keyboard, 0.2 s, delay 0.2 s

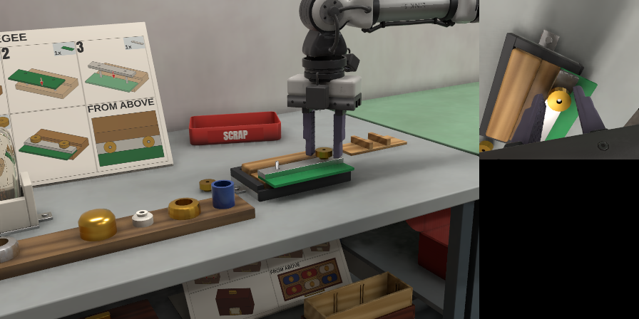R 128 268 863, 0 100 0, 90 0 -44, 37. Base. Camera 1128, -2 31 95, 100 5 0

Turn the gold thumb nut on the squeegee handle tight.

> q24
